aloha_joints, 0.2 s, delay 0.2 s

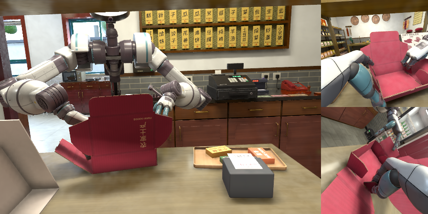R joints 79 41 -65 90 89 -56 -68, 774 -102 58, 37 5 -93, -13 99 1, 0, tips 16 47 152, 29 65 155, 7 64 152. L joints 36 46 -27 123 29 -48 57, 676 142 112, 29 -51 -81, -95 -5 -32, 119, tips 22 14 152, 30 -130 153, 5 -131 154. Torso joints 498. Base. Camera 1620 1 386, -96 18 -19, 19 98 -4
[0.627, 0.796, -0.467, 2.149, 0.502, -0.841, 1.003, 1.00, 0.022, 0.014, 0.152, 0.030, -0.130, 0.153, 0.005, -0.131, 0.154, 1.372, 0.722, -1.133, 1.574, 1.562, -0.977, -1.194, 0.00, 0.016, 0.047, 0.152, 0.029, 0.065, 0.155, 0.007, 0.064, 0.152, 0.498, 0.000, 0.000, 0.000]

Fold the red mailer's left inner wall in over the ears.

[0.563, 0.676, -0.470, 2.189, 0.181, -0.899, 1.033, 0.99, 0.022, 0.014, 0.152, 0.026, -0.117, 0.156, 0.012, -0.138, 0.153, 1.346, 0.727, -1.139, 1.583, 1.551, -0.961, -1.199, 0.00, 0.021, 0.071, 0.143, 0.029, 0.050, 0.149, 0.006, 0.054, 0.147, 0.497, 0.000, 0.000, 0.000]
